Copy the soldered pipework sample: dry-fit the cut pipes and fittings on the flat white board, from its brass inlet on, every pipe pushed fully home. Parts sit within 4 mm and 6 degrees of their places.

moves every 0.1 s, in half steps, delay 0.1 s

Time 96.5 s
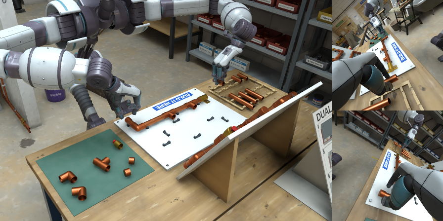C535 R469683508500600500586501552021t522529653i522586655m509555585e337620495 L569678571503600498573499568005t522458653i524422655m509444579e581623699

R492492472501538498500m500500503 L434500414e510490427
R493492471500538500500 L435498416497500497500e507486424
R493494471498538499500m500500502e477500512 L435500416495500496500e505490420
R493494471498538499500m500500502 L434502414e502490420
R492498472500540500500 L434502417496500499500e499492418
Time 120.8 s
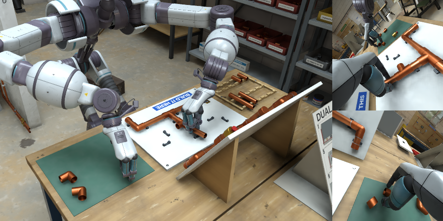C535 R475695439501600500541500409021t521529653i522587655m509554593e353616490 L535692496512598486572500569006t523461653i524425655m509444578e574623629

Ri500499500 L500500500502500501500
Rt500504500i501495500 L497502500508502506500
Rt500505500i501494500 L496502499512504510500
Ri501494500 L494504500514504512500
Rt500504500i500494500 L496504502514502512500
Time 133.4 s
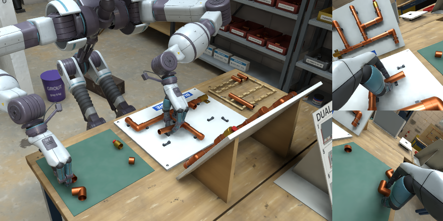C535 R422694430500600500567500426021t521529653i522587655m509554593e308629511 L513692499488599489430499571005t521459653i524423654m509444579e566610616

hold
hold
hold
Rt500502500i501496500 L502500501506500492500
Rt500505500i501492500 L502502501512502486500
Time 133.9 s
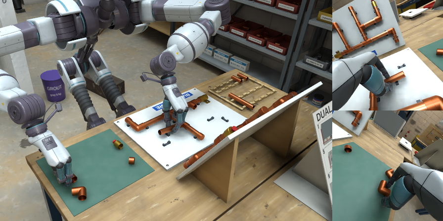C535 R422694430500600501567500426021t521529653i522587655m509554593e308629511 L513692499490599491429500571005t521459653i524423654m509444579e566610615

Rt500505500 L503502500512502486500e478480473
Rt500505500i501493500e497496500 L506504502510500488500
Rt500504500i501493500 L506502505506500492500
Rt500499500i500497499 L506500505504500495500
Rt500506498i501492497m500500499 L505502504
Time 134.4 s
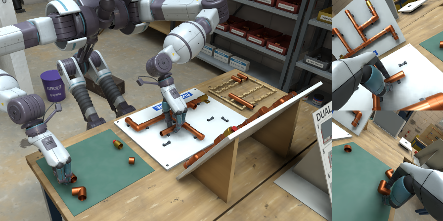C535 R422694430501600500567500426011t522534654i524578656m509554593e308629511 L514692500500600499430501571005t522459653i524423654m509444579e562605610

Rt501514496i502487495m500499496 L502500501
Rt502519495i503483495
Rm500500496
Rm500500496
Rm500500496
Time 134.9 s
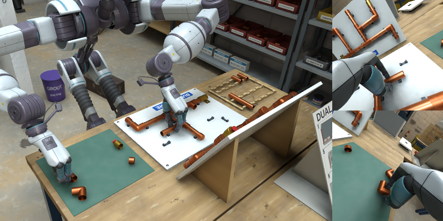C535 R422694430500600501567500426009t521535653i524576655m509554589e308629511 L515693500501600500430501571005t522459653i524423654m509444579e562605610

R500496500m500500496 Lt502489497i501511497
R500478500 Lt500496499i500504499
R503456503500498500500m500500496 Lt500501500i500499500
R522438514499488502500
R543436526499478502500m500500497 Lt500501500
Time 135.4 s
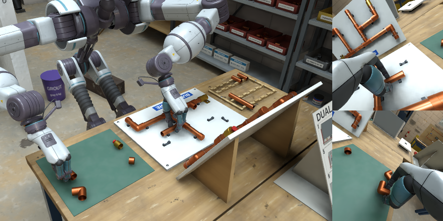C535 R422690430501600501568500426009t521535653i524576655m509554583e308628511 L515693500501600500430501571007t521460653i524421654m509444579e562605610

R561450536499470504500m500501498e529478478 Li500499500e499500502
R570470541500464506500e539478476 L501498498t500502500i500498500
R573484544502462504500m500502498e543482471 L501478498t500502500i500498500
R573492544502462504500e545482472 L503458505
R572494545502462504500 L516440524500492500500t500503500m500501504
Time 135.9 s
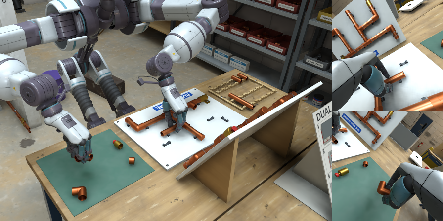C535 R438679440497600499585502448010t521535653i524576655m509555579e316624506 L515691500501600500430501571011t521462653i524419655m509444579e562605610

R572496545502462504500 L536440547500482500500t500503500i499500500m500502508e513462543
R572500545503462505500 L554456569500474500500m500502509e525470560
R575500545503462505500 L563476580500470500500i499499500m500501508e529482567
R575500545503462505500 L566490586502468501500m500500503e530488570
R573502544503462505500 L568496587503466500500m500500503e528492569
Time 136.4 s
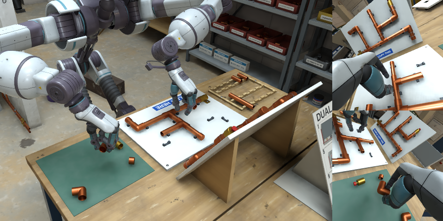C535 R458678453492600498598508484010t521535653i524576655m509556578e334619496 L527679516501600499417501556013t521466653i523418655m509446589e569597627

R570500544505462504500 L567498588503466500500t500501500m500500503e527496570
R570498544505464504500 L567500588503466500500e526498572
R572500545505464504500t503518495 L569502588503466500500e524502573
R575500545503462505500 L568502587501468498500e521504573
R575504545503462505500 L568502587501468498500e519504574
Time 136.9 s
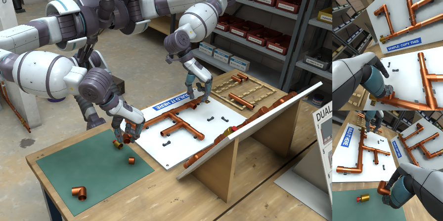C535 R475678463489599498598512515010t521535653i524576655m509556578e349617491 L543678536501600500405501532014t521466653i523417655m509446593e574597643

R573504544506462505500 L569502588502466501500e516504577
R571506543506464505500 L568500587502466501500e515510575
R570512544506464505500 L567502588503466500500e513514574
R561524539505468504500 L567504588503466500500e510512577
R548534530503476503500 L569502588503466500500e506512573
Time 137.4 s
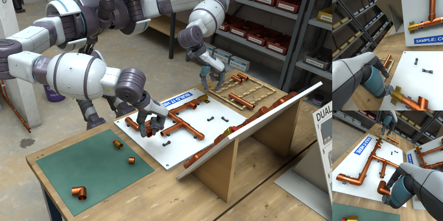C535 R494680475484599497586515548010t522536653i524576655m509556578e374617486 L561678559500600500400500502014t521466653i523417655m509446593e579599664

R525540516502486504500 L568500587501466498500e505514578
R509534505 L568500587501468498500e502516578
R500524500500500500500 L567502588503468500500e500520577
L567500588503466500500e497518574
L568500587500466500500e494520571
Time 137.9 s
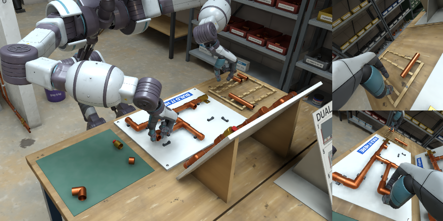C535 R501689479482598497580516558010t522536653i524576655m509556578e383621485 L579678582500600500404500473014t521466653i523417655m509446593e580604685

L568502587500466500500e493522570
L567504588503468500500e491522566
L566506586503468500500e491526560
L563508580501470498500e489522556
L557512572501472498500
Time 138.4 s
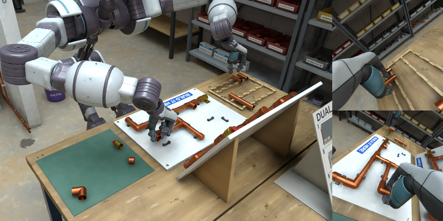C535 R501689479483598497580516558010t522536653i524576655m509556578e383621485 L597679605500600500417500445014t521466653i523417655m509446593e578610704

L541516556503478500500
L529520537501486498500
L514514517501492498500
hold
Rt504517495 L501500498
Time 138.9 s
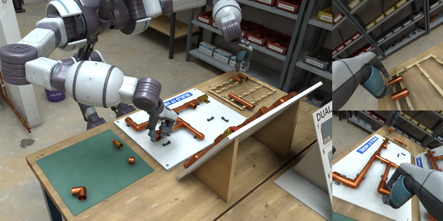C535 R501689479483598497580516558010t522536653i524576655m509556578e383621485 L607683618500600500427500431014t521466653i523417655m509446593e576614713

hold
hold
hold
R504506501504496498500 L511500499
R507510504507494498500 L521500497500502500500
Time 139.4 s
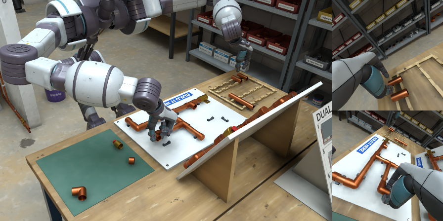C535 R501689479483598497580516558010t524536653i524576655m509556578e383621485 L607683618500600501428501431014t521466653i523417655m509446593e576614712

R507510504 L524508497
R507506504t501516496i502483494 L520518496
R505502504 L511524499
R503500503 L506528500e501498496
R503500503 L500530500e501502498
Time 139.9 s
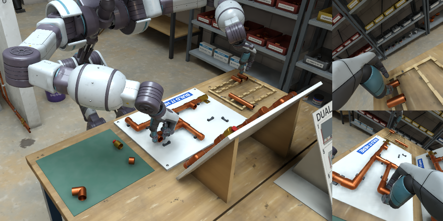C535 R503691480484599499578513561010t523536653i524576655m509556578e385623485 L612686617500600501427500432014t521466653i523417655m509446593e576615711

R502502501 L500530500e502506494
R502502501 L500528500
R503504503501500498500 L500522500
R505502504504500495500 L500510500
R503502503505500494500
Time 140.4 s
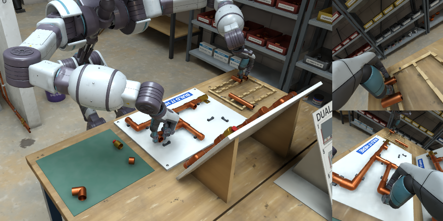C535 R503691481484599500578513561010t523535653i524576655m509556578e386623485 L612693617500600501427501432014t521466653i523417655m509446593e577616710

R500500500504500495500
R500500500503500497500
hold
Rt501517495
Lt500499500i500501500
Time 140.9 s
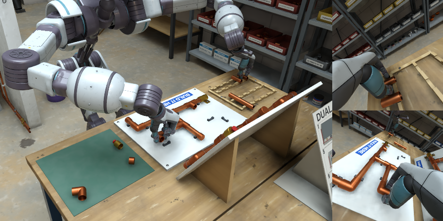C535 R504691481488599502579508561010t523535653i524576655m509556578e385625485 L612693617500600501427501432014t521466653i523417655m509446593e577616710

R502502501502498494500 L497502500500498500500t500496500i500504500
R503504503505496488500
R502504504502496486500 Lt500496500i500504500
R502502507499498483500e474508499 Lt500496500i500504500
R503502508497500485500 Li500504500
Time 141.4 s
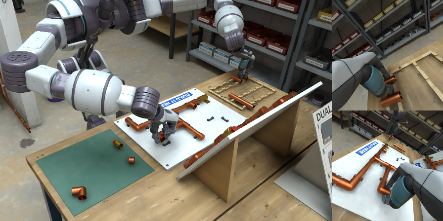C535 R505692482494600504578502563010t523536653i524576655m509556578e382628485 L612694617500600501427501431009t521463653i523421655m509446593e577616710

R502500507496500489500 Lt500499500i500502500
R503500505 Lt501492498i501508498m500500498
R503502503 Lt502486495i503514495m500501496
Lt502483495i503516495
Lt502483495i503517495m500500496
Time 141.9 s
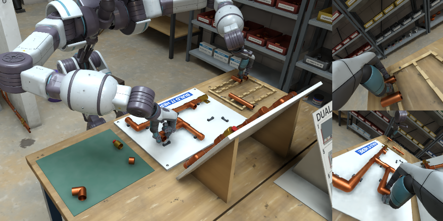C535 R506692483502600501578497563010t523536653i524576655m509556578e378629485 L612694617500600501428500431005t521461653i524424655m509446591e577617710

Lm500500496
Lm500500496
Rt500513497i502487496 L500496500m500500496
Rt500504499i501496499 L500478500
Rt500499500i500501500 L498456496t502483495m500500496
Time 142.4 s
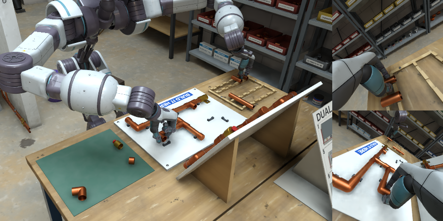C535 R506692483502600502578497563010t522535653i524576655m509556578e378629485 L612694617500600501427501431005t521460653i525424655m509447584e577617710

L484440476e501474483
Rt501499500 L468438454498500499500e506464463
Ri500501500 L453452431m500499498e511466441
R500498500t500498500i499503500 L444472418e514468422
R500480500t500493500i499509499m500498503 L440486410498500499500e513468408
